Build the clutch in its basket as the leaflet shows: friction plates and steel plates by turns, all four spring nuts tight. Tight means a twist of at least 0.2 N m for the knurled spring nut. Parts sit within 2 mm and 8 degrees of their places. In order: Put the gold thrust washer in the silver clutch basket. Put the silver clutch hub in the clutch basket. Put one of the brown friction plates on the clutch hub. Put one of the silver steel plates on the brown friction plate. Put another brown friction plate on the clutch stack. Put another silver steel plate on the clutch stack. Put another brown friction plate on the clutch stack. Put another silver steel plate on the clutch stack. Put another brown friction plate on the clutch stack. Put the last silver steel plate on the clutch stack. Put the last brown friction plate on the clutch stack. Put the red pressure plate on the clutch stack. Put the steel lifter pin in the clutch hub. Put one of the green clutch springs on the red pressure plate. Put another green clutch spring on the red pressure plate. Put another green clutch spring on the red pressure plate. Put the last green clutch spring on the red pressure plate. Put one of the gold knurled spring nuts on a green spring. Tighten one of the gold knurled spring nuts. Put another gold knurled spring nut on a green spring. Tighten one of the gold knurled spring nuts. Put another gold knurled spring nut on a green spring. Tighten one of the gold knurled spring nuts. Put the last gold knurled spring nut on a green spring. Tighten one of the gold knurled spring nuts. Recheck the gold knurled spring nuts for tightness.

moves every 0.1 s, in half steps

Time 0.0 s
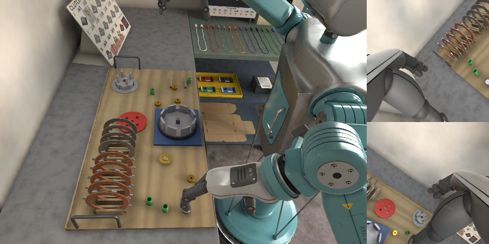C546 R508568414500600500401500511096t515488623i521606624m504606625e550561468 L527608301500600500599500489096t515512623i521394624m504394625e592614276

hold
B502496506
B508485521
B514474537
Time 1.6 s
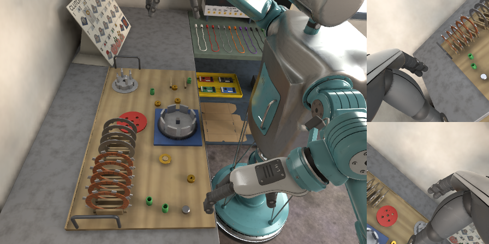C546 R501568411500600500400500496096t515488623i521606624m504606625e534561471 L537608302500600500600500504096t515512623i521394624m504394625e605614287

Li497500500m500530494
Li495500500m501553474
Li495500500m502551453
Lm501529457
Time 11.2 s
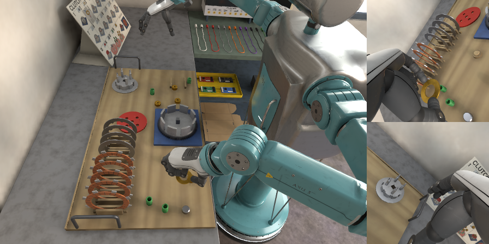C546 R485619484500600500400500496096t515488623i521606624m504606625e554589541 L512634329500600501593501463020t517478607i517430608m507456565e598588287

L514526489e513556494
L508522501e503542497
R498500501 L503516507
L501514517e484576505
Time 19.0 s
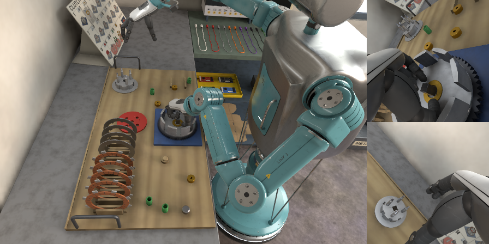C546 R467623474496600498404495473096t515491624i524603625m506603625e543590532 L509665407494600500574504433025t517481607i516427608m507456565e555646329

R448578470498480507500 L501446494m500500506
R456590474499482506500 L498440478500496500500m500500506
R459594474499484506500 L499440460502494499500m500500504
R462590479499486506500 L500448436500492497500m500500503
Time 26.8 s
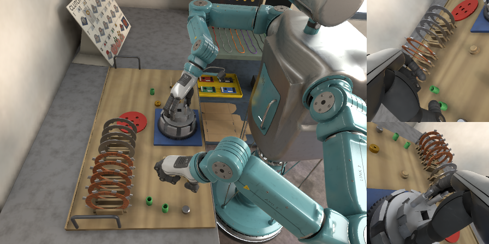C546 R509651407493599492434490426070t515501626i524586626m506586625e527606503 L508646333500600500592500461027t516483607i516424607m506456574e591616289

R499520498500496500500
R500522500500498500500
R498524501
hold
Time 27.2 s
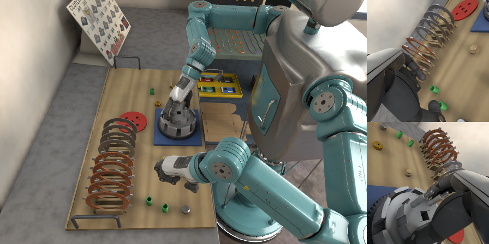C546 R509655407495600493435492424070t515501626i523585626m506585625e527607502 L508646333500600500592500461027t516483607i516424607m506456574e591616289

hold
hold
R500498500498500501500
R500500500
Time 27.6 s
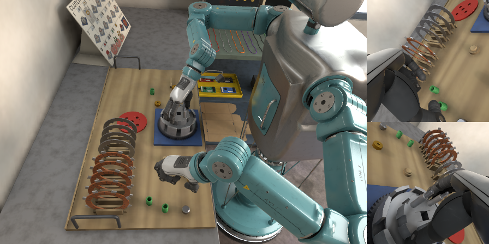C546 R509655407494599492435490424070t515501626i523585626m506585625e527608503 L508646333500600500592500461027t516483607i516424607m506456574e591616289

R502504499498500501500
R502506499
R501510502
R501510502
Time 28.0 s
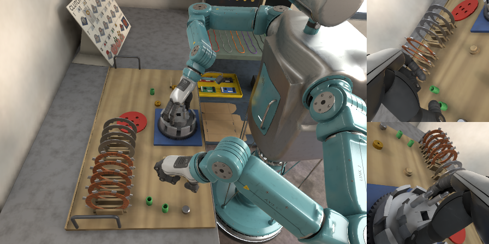C546 R509657407493599491436489424070t515501626i523585626m506586625e527609503 L508646333500600500592500461027t516483607i516424607m506456574e591616289

R500510500
R502510499
R502510499
R500508500
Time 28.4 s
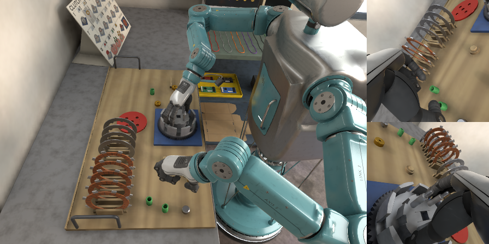C546 R509659407493599491435489424070t515501626i523585626m506586625e527611503 L508646333500600500592500461027t516483607i516424607m506456574e591616289

R500498500500500500500
hold
hold
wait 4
Rt502524500 Lt500501502i499498504
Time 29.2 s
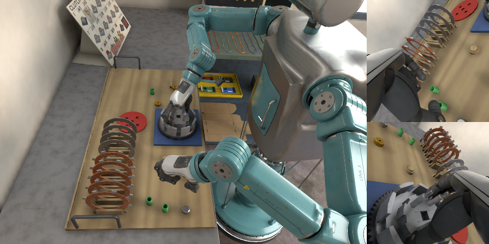C546 R509659407493599491436489424070t515501626i523585626m506586625e527611503 L508646333500600500592500461027t516483607i516424607m506456574e591616289

Lt502507511i498490513
Lt501517516i498479516
Lt497525513i500478511
Lt499521506i501484503
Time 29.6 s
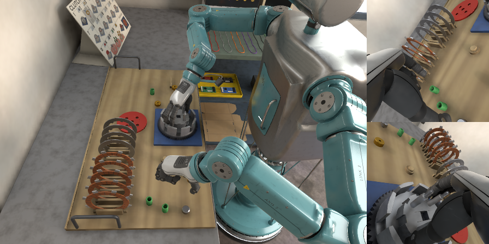C546 R509659407493599491436489424070t515501626i523585626m506586625e527611503 L508646333500600500592500461061t516504624i514400624m506456574e591616289

Lt499513501
Lt500505499i501496499
hold
hold
hold
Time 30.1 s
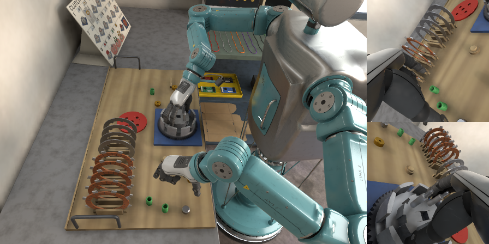C546 R509659407493599491436489424070t515501626i523585626m506586625e527611503 L508646333500600500592500461072t516512623i515394623m506456574e591616289

hold
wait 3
R501500502t501518501i499492500m500492499 L497498500501494502500t500492501i500510502
Rt500506501i500497500m500497500 L493494498501488502500t500486501i500516502
Rt500499500i500501500m500501500 L489490496504478502500t500483501i500517501
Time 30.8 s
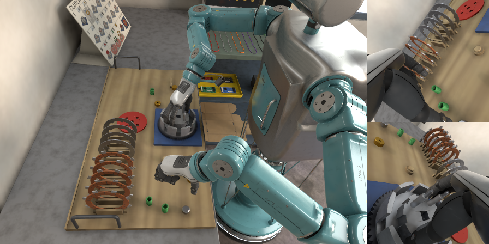C546 R509659407493599491436488424071t515500626i524586626m506586625e527611503 L507645332499600501594501467055t516502624i515407625m506456574e591616289

R502496499 L483486495507470505500t500486500i500514500
R502484499 L479484493507466505500t500486500i500513500
R500470500 L479484493507464505500t500487500i500513500
R500456503 L478484495507462505500t500488500i500513500
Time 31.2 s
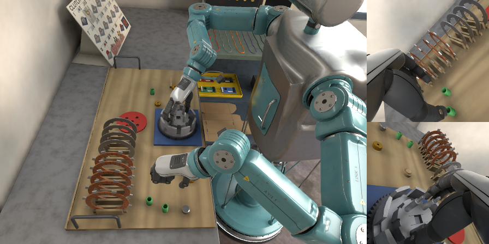C546 R509654407493599491435489424073t515499626i524587626m506587625e527609503 L503642331495600506600506492030t516485624i515424625m506456574e589618290

R498448507502502499500 L478484495507462505500t500490500i500512500
R491452528502504499500t500499499i500506499m500506500 L479484493507462505500t500492500i500511500
R485466551502506499500m500507500 L479484493507462505500t500492500i500510500
R476480576503510497500t500499499i500506500e523480564 L479484496508462507500t500491500i500504500
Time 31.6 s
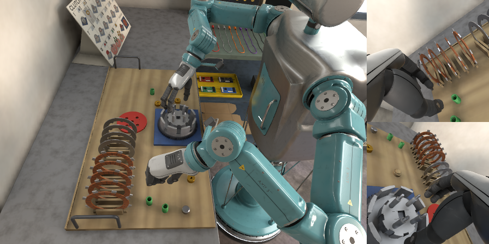C546 R507645414493599492433490427078t515499625i524592625m506592625e528604508 L498638330489599509597509521013t516474624i515437625m507456574e583622292

R470492593503514497500t500501499e533484576 L478484495507462505500t500496500
R467498603502516496500i500501500e542490581 L479486493507464505500t500498499i501505499m500500499
R467500606503516495500 L478486495507464505500t500499500i500502500m499500500
R467500606505516496500 L479490496507462505500t500497500
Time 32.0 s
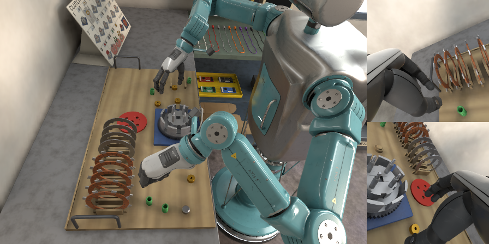C546 R500645437495600495424493435078t515500624i524594625m506594625e537601524 L493635329483598510587511548008t516471624i516440625m506456574e576625296

R467500606505514496500 L478494495507462505500m500500501
R467500606503514495500 L479498493507462505500t499500500
R467500606502516496500 L481500495507462505500t500497499i501505499m500500499
R467500606503516497500e550490547 L479502496507462505500t500499500i499500500m500500499
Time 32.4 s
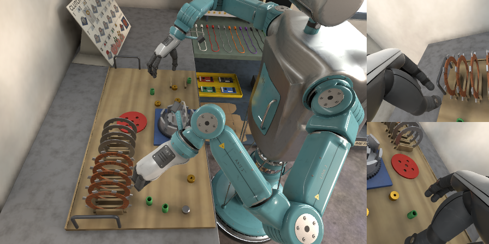C546 R493645460498600497417496444079t515500624i524594625m506594625e548601537 L488635328476597510570510571004t515468624i516441625m506456574e568628301

R466500604505516496500 L478500495507462505500i500501500
R468500600505514496500 L478500495507462505500t500495499i500504499m500500498
R472502592503514497500 L478500495507464505500t500500501i500499500m500500501
R478502569502510499500 L479500496507464505500t500500501
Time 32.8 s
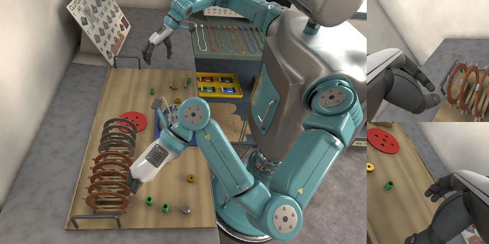C546 R486645480500600500412499453079t515500624i524594625m506594625e557600545 L483635327470595508547508588002t515466624i516442625m506456573e561630308

R487502544502506499500 L479502496505462503500e467492526
R493502521 L478502498505462503500e472464507
L478500498507462505500e477438490
L479500493508462507500e477430488
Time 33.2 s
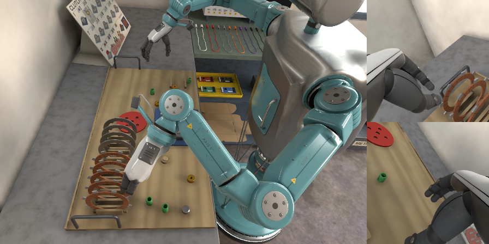C546 R485645484500600500411500454079t515500624i524594625m506594625e559599546 L478635326465594503520505598004t515467625i516440625m506456575e554623310

R500500500 L479500493507464505500e476436496
L478506495507468505500e476460509
L479514496507472505500e480482516
L483520498504482502500e485498517
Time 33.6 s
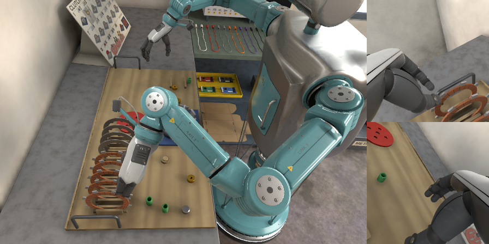C546 R485645485500600500411500454079t515500624i524594625m506594625e559600546 L474636325462593499499501600004t515467625i516440625m506456575e549614311

L486518498501490502500e492504512
L492512499
hold
hold
hold
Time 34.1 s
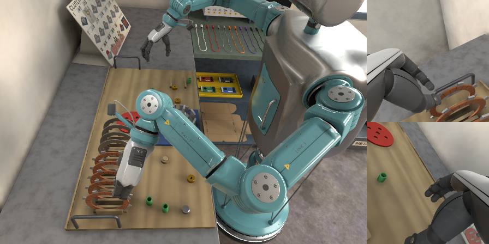C546 R485645484500600500411500454079t515500624i524594625m506594625e559600546 L472639324462592498495500600004t515467625i516440625m506456575e548615313

L498506501
L496512501
L492520499
L489524499502502499500
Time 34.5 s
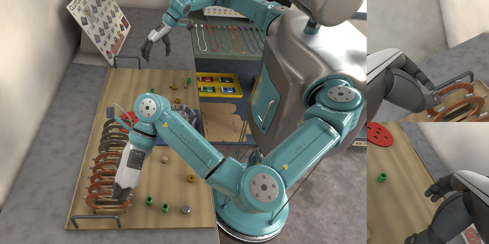C546 R485645484500600500411500454079t515500624i524594625m506594625e559600546 L471642324462592498495500600004t515467625i516440625m506456575e548616313

L492522499
L496514501
L498506501
hold
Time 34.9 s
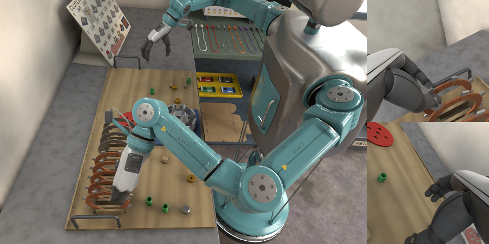C546 R485645484500600500411500454079t515500624i524594625m506594625e559600546 L470645324462593499496500600004t515467625i516440625m506456575e548617314

hold
Lt500494500i500503501
hold
Lt500494500i501505500
Lt500494499i501507499
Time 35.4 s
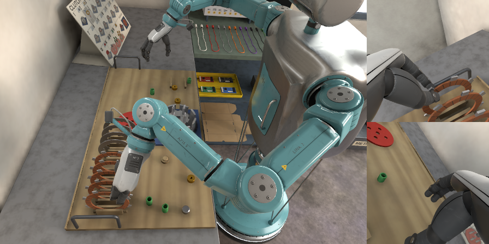C546 R485645484500600500411500454079t515500624i524594625m506594625e559600546 L470645324462593499496500600000t516461625i516444626m506456575e548617314

Lt500497499i501504499
Lt500494498i501507498m500500498
Lt501490496i502510496m500500497
Lm500500497
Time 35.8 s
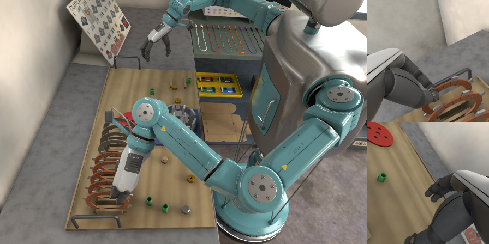C546 R485645484500600500411500454079t515500624i524594625m506594625e559600546 L470645324462593499496500600000t516459624i517446625m506456572e548617314

Lm500500497
L500494500i501510497m500500497
L499484498m500500497
L500464500m500500497
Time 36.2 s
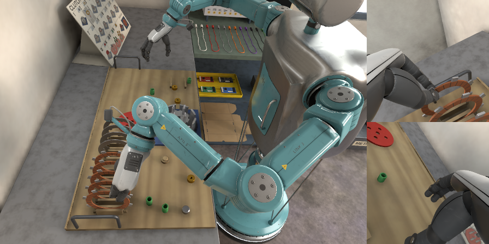C546 R485645484500600500411500454079t515500624i524594625m506594625e559600546 L470642324462593499495500600000t516460624i517446626m506456569e548616314

L504442502
L513424503t501490497m500500497e497444487
L525410503e507406474
L535408502m500500497e517390471
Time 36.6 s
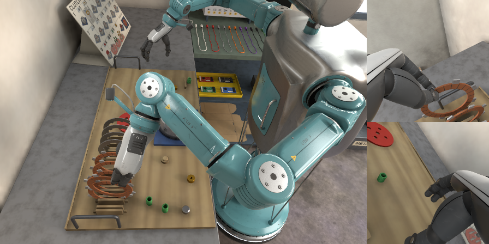C546 R485645484500600500411500454079t515500624i524594625m506594625e559600546 L474625325462592498496500600000t515459624i517446626m506456565e547604311

L541414506504500499500e524394476
L539434517512502496500e522418485
L534460532521502494500m500499498e513452494
L531486545529502492500e512478493
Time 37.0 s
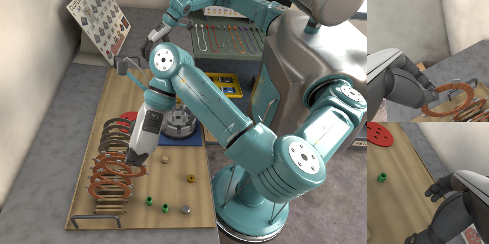C546 R485645485500600500411500454079t515500624i524594625m506594625e559599546 L482613330464593509496489599000t515459624i517446626m506455563e552587308

L527504553534504491500e511480494
L525512557537504491500e514480492
L526512558538504490500e514482492
L528514557538504490500e514494489
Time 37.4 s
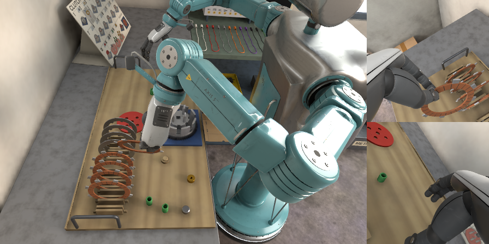C546 R485645484500600500411500454079t515500624i524594625m506594625e559600546 L488616343471589534497464593000t515459624i517446626m506455562e554583306

L525516557538504490500e508506491
L525516557538506490500e508516488
Re499496498 L525516557537506491500e507518489
L525516557537504491500
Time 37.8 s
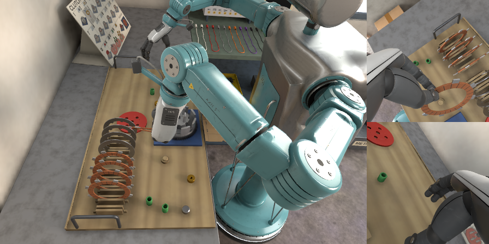C546 R485645484500600500411500454079t515500624i524594625m506594625e559600546 L493619357478578558497440580000t515459624i517446626m506455562e556586304

L526518558538504490500
R500502500 L528524560538504490500
L527528563537504491500
L529534564537506491500
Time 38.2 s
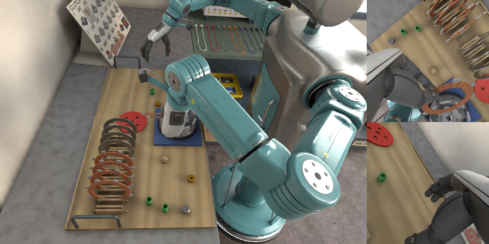C546 R485645484500600500411500454079t515500624i524594625m506594625e559599546 L500624371485561578494421561000t515459624i517446626m506455562e557591302

L530538566539506491500
L530540566539504491500
L530540566537504491500
L529542564535504492500e506534495
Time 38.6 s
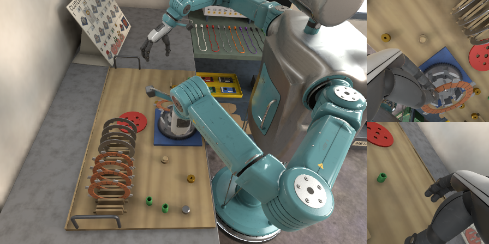C546 R485645484500600500411500454079t515500624i524594625m506594625e559599546 L506630384490541591491409540000t515459624i517446626m506455562e559600301

L524548555532504492500
L517552540528504493500
L510556522522504495500
L505552509513502497500
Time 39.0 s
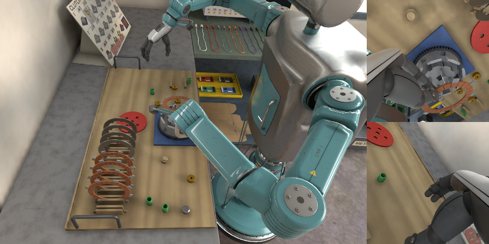C546 R485645484500600500411500454079t515500624i524594625m506594625e559599546 L510642394494521598487403520000t515459624i517446626m506455562e560608300

L501538502509500498500
L500522500
hold
hold
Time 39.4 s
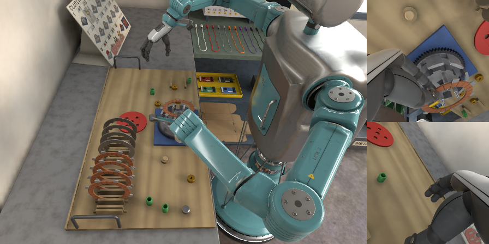C546 R485645484500600500411500454079t515500624i524594625m506594625e559599546 L510646394494518598486402517000t515459624i517446626m506455562e561611300

L499500498
hold
L500502500
L501506502498500501500
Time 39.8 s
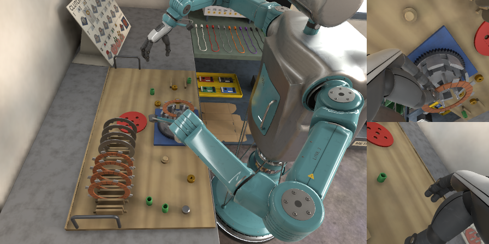C546 R485645484500600500411500454079t515500624i524594625m506594625e559599546 L510646394494518598486402517000t515459624i517446626m506455562e561611300

L503512500495502504500
L502518499494502505500
L502518499495500504500
L501512502497500503500
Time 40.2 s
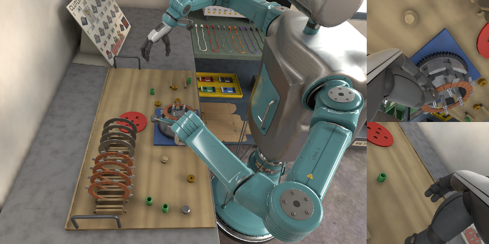C546 R485645484500600500411500454079t515500624i524594625m506594625e559599546 L510649394495521598489403521000t515459624i517446626m506455562e561612300

L500510500
L500514500
L500518500
L500520500
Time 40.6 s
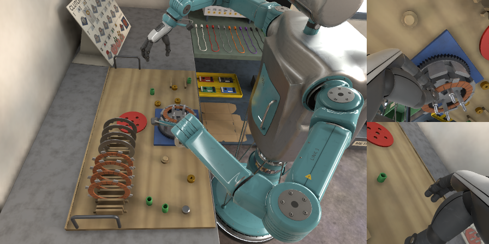C546 R485645484500600500411500454079t515500624i524594625m506594625e559599546 L510653394495522597490403521000t515459624i517446626m506455562e561613301

L500518500t502491497
L500512500
L500506500
L500504500
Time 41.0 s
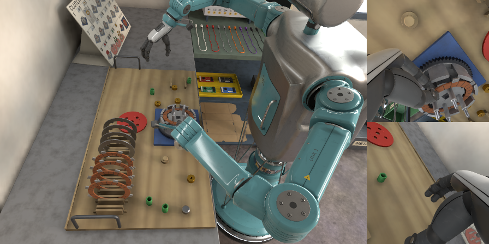C546 R485645484500600500411500454079t515500624i524594625m506594625e559599546 L510655394495522597490403521000t516460624i517447626m506455562e561614301

hold
L500500500
hold
Lt501495498i501505498
Lt500501500i500501500
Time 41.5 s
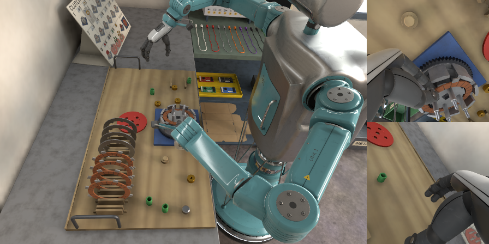C546 R485645484500600500411500454079t515500624i524594625m506594625e559599546 L510655394495522597490403521000t516460624i517447626m506455562e561614301

Li500499500
Lt500501500i500498500
Lt500502500i500498500
Lt500502500i499497500
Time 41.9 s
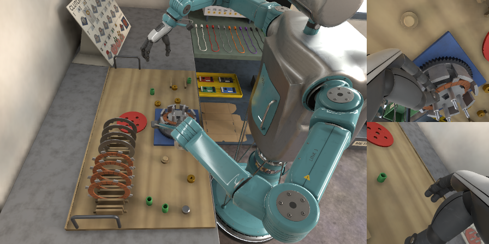C546 R485645484500600500411500454079t515500624i524594625m506594625e559599546 L510655394495522597490403521000t515462624i517444626m506455562e561614301

Lt500504500i499496500m500501504
hold
Lm500501508
Lm500500505
